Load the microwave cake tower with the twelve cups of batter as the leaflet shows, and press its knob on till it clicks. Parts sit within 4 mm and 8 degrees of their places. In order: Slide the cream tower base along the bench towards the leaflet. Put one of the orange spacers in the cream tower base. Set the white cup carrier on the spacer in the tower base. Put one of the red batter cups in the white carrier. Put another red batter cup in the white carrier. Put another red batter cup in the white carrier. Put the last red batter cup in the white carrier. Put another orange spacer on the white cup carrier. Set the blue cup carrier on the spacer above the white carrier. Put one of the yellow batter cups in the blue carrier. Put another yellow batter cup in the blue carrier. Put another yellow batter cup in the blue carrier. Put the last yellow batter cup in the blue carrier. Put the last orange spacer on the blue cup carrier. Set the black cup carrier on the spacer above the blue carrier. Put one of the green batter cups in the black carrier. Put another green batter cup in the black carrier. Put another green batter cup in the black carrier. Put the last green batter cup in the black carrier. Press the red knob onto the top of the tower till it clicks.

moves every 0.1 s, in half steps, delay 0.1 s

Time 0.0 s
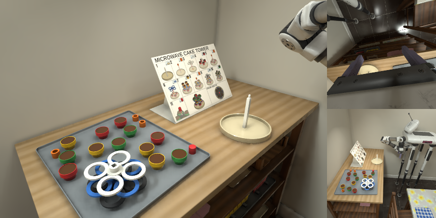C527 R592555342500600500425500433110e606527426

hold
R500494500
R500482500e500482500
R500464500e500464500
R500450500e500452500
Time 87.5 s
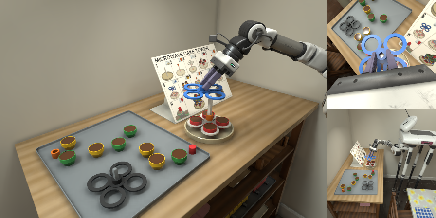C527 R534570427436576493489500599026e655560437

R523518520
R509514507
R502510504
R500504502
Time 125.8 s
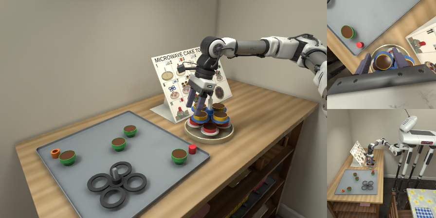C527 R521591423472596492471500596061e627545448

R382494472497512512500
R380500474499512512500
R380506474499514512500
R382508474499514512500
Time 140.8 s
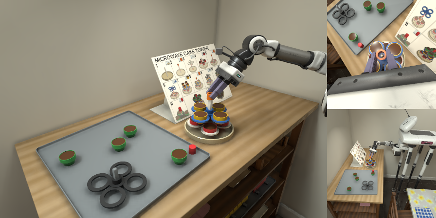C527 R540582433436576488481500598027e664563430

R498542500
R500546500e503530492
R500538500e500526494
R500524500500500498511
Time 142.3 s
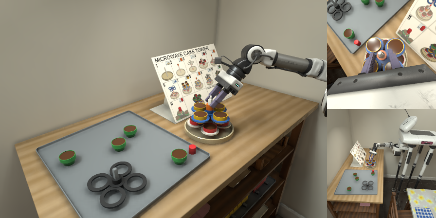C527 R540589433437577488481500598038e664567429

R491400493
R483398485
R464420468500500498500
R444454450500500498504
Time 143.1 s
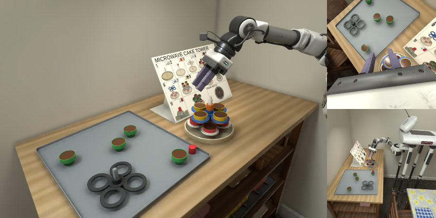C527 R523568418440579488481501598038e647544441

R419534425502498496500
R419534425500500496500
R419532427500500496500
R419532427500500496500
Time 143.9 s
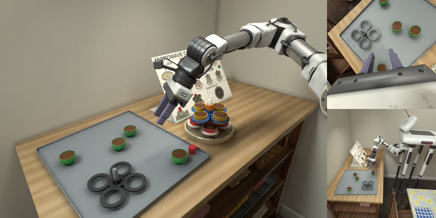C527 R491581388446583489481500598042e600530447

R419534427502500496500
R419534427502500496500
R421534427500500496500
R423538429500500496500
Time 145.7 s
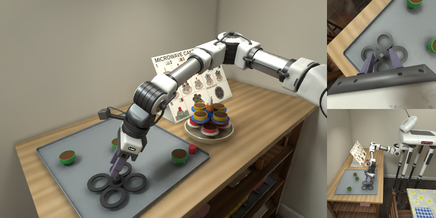C527 R462603361451587490481500598042e553538430

R500540500
R500536500
R500528500500500500478
R500516500
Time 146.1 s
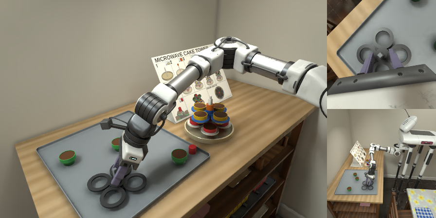C527 R462611361451587490481500598042e552541430

R500508500
hold
hold
hold
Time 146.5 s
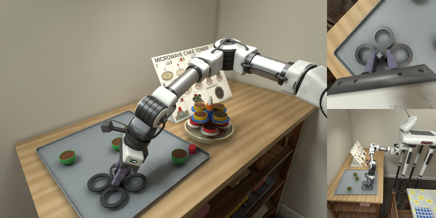C527 R462612361451587490481500598027e552543430

hold
R500500500500500500493
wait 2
R500486500
R500470500
R500446500
R502428500
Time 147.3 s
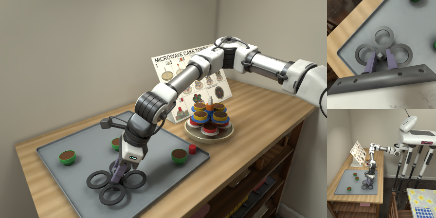C527 R462608361451587490481500598027e552541430

R504412504
R511408509
R528410528500502500500
R547414545
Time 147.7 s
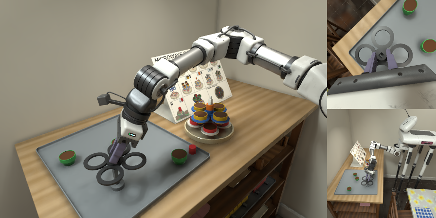C527 R463591362451587490481500598027e555533431

R564430562500502500500
R575446569500502500500
R583464574
R586474578500502500500
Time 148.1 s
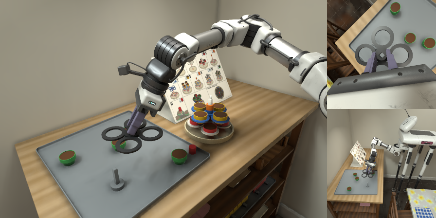C527 R477578375450586491483500598027e571526438

R588482580500504500500
R588486580
R588492580500504498500
R588496582
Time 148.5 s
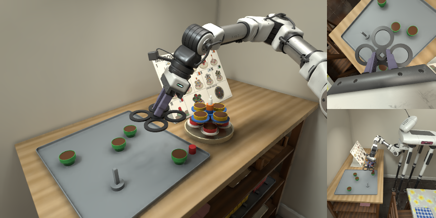C527 R494574391450586493484500599027e595526445

R590498582
R590500582500502500500
R590500580500504500500
R588500580
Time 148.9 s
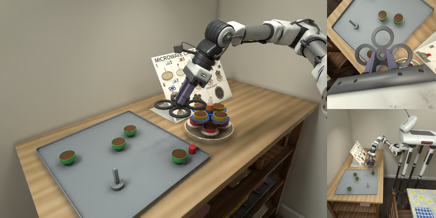C527 R512573407450586493486499599027e621532447

R588500580500504498500
R588502580
R585504576
R577504569500502500500
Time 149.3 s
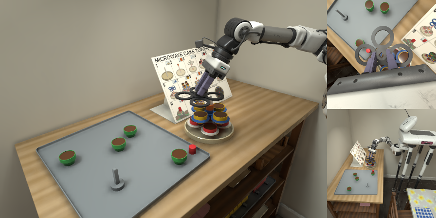C527 R530573423450587494488500599027e644540442

R556504550
R532504530
R515504515
R507502508
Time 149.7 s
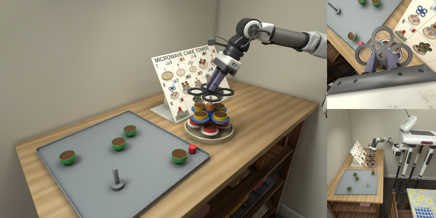C527 R540574432450586495489500599027e656546436

R502500504500502500500
hold
R500500500
hold
hold
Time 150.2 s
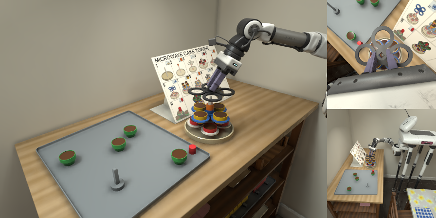C527 R541574433450587495490500599027e657547435

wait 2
R500508500
R500518500500498500500
R500522498
R500520498
R500518500
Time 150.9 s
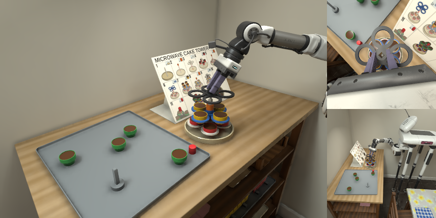C527 R540577433450587494489500599027e658548435

R500518500
R500520500
R500520500
R500522500
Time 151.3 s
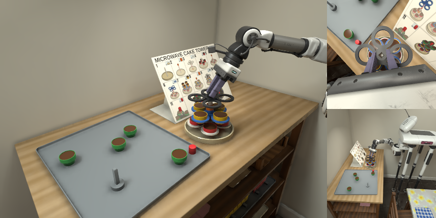C527 R540581433450587494489500599027e658550435

R500524500
R500520500
R500514500500500500511
R500508500
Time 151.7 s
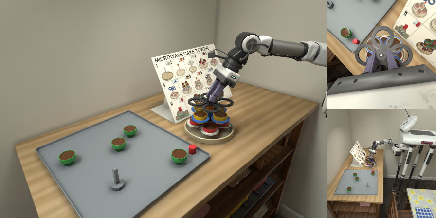C527 R540585433450587495489500599027e658552435

hold
hold
hold
hold
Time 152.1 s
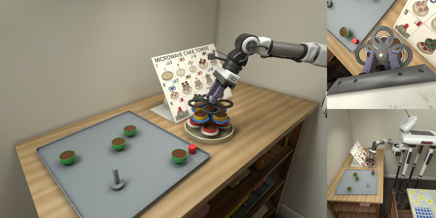C527 R540586433450587495489500599038e659553435

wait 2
R500488500500500500528
R498472498
R496444494500502498500
R489424485500504498500
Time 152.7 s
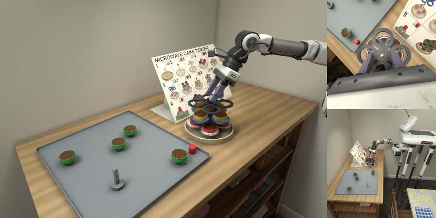C527 R540583433450587495489500599054e658552435

R475422464500510494500
R460442443499516492500
R447482426499520488500
R442518420499522488500
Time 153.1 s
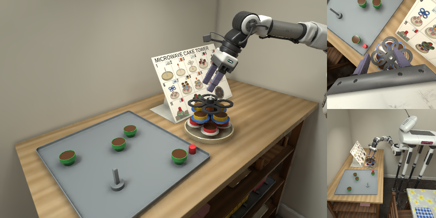C527 R535569424454589499497500600066e651538438

R444546420499522488500
R449560423499520488500e393454521
R451566425499520488500e378492531
R451568427497520488500e372506527
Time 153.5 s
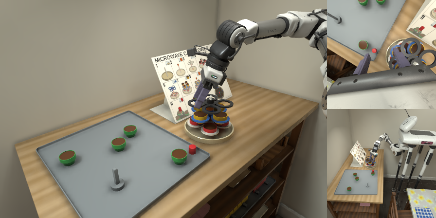C527 R524579408463593505513500599066e631524442

R453570427497520490500
R453570429497518490500e370512509
R457568435497518490500e372538507
R462564442497516490500e388540502
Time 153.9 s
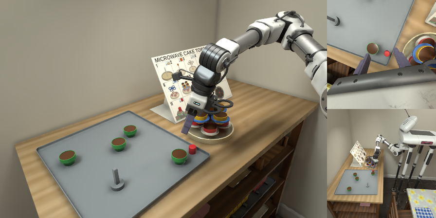C527 R514593394471595508526500597066e604525445

R475548460498510494500
R486528477498506498500
R495514492
R498506496
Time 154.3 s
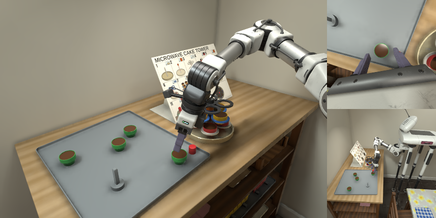C527 R509602387475597508533500594066e587531445

R498504498
hold
R500500500
hold
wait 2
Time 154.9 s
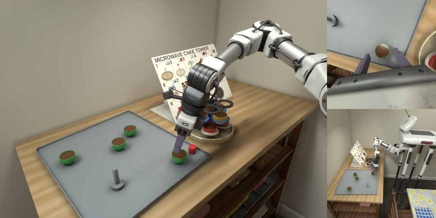C527 R509602386475596508533500594066e587531445

R500512500
R498526500
R498538500
R498540500
R500536500
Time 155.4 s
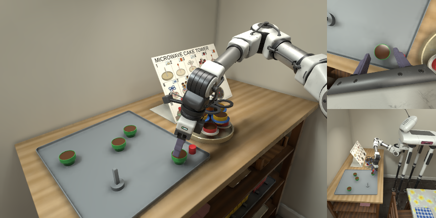C527 R509607386475597508533500594066e585533445

R500530500500500500481
R500518498
R500508500
R500502500
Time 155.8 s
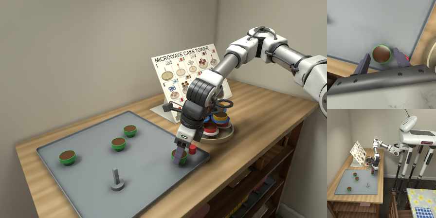C527 R509613386475597508533500594062e584537446

hold
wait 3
R500488500
R502472502
R509442509
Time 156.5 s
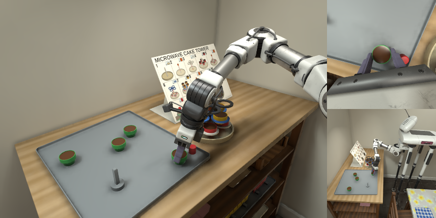C527 R509612386475597508533500594051e584536446

R517420519
R530408532
R543412545500498498500
R556422556
